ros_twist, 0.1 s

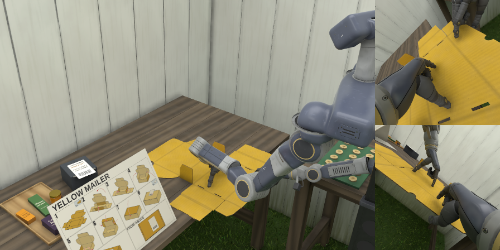R 369 -93 807, 56 11 -82, 80 16 57, 35, tips 16 12 125, 15 81 125, 6 44 74, -10 40 66, -21 39 59. L 523 11 812, 0 -1 -100, 1 100 -1, 74, tips 16 14 122, 16 -106 124, 6 -44 74, -10 -40 66, -21 -39 60. Base. Camera -271 1228 1904, 54 -68 -50, -78 -62 0

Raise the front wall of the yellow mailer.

right_twist: {linear: {x: 0.004, y: 0.000, z: -0.001}, angular: {x: 0.00, y: 0.00, z: 0.00}}
right_gripper: {position: 0.036}
right_thumb: {thumb_x: 0.000, thumb_y: 0.000, thumb_z: 0.000}
right_index: {index_x: 0.000, index_y: 0.000, index_z: 0.000}
right_middle: {middle_x: 0.000, middle_y: 0.000, middle_z: 0.000}
right_ring: {ring_x: 0.000, ring_y: 0.000, ring_z: 0.000}
right_little: {little_x: 0.000, little_y: 0.000, little_z: 0.000}
left_twist: {linear: {x: 0.000, y: 0.000, z: 0.000}, angular: {x: 0.00, y: 0.00, z: 0.00}}
left_gripper: {position: 0.071}
left_thumb: {thumb_x: 0.000, thumb_y: 0.000, thumb_z: 0.000}
left_index: {index_x: 0.000, index_y: 0.000, index_z: 0.000}
left_middle: {middle_x: 0.000, middle_y: 0.000, middle_z: 0.000}
left_ring: {ring_x: 0.000, ring_y: 0.000, ring_z: 0.000}
left_little: {little_x: 0.000, little_y: 0.000, little_z: 0.000}
cmd_vel: {linear: {x: 0.000, y: 0.000}, angular: {z: 0.00}}
